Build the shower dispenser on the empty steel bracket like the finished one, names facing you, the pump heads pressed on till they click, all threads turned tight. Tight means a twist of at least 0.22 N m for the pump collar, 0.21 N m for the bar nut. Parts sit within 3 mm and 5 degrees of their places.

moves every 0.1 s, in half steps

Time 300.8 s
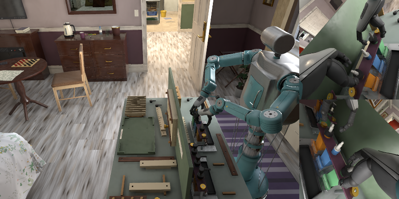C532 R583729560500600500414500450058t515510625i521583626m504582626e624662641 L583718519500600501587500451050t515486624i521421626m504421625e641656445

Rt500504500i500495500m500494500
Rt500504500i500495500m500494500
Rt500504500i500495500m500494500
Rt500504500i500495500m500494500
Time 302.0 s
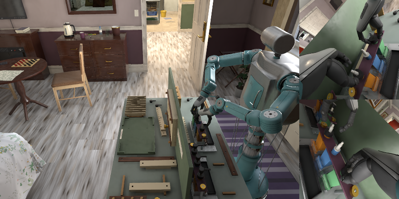C532 R583729560500600500414500450031t515521625i521567626m504568626e624662641 L583718519500600501587500451050t515486624i521421626m504421625e641656445

Rt502521494i499487495m501490497
Rt502522494i499486495
Rm500490497
Rt501521494
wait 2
R500500500500510500500
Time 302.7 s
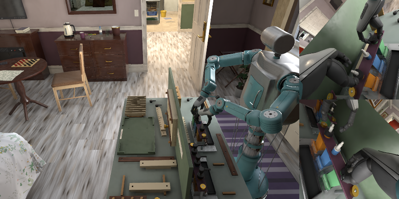C532 R583729560500600500413500450028t516523624i521566625m504566626e624662641 L583718519500600501587500451050t515486624i521421626m504421625e641656445

R500500500500520500500
R500500500500522500500
R500500500500524500500t502524493i500485495m501489496
R500500502500524500500t504527492i500483495m501488496
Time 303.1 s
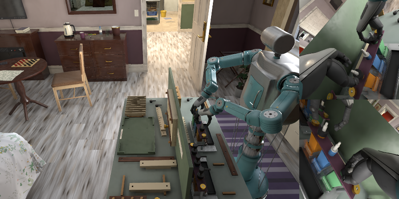C532 R583729560500600500406500466027t513523624i521565625m504567626e624664639 L583718519500600501587500451050t515486624i521421626m504421625e641656445

R500500502500524500500t505530490i499482494m501487495
R500500502500524500500t506530490m500486495
R500500502502524500500t507530490
R500500502502524500500
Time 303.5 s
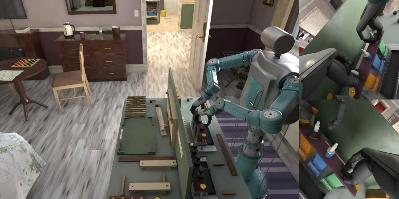C532 R583729560500600500402500481027t511524624i521564625m504567626e624666636 L583718519500600501587500451050t515486624i521421626m504421625e641656445

R500500502500526500500
R500500504500526500500e496502482
R500500504500524500500t510530490
R500500504502516500500
